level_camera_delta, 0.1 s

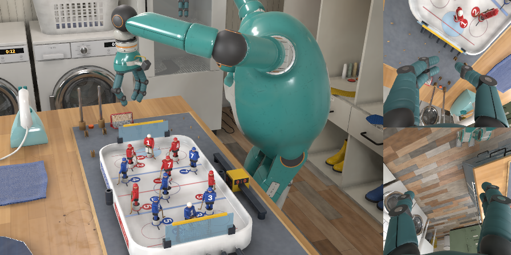R -30 405 1988, -1 100 0, 3 0 -100, 126, tips 0 -75 146, 12 74 147, -12 74 147. L -172 522 1293, 2 100 2, -66 3 -75, 30, tips 0 24 146, 12 -23 147, -12 -23 147. Base. Camera 718, 0 43 90, 100 -1 0

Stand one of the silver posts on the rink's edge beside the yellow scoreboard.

R500500500 L465500548501497500499t500501500i500500500m500501500
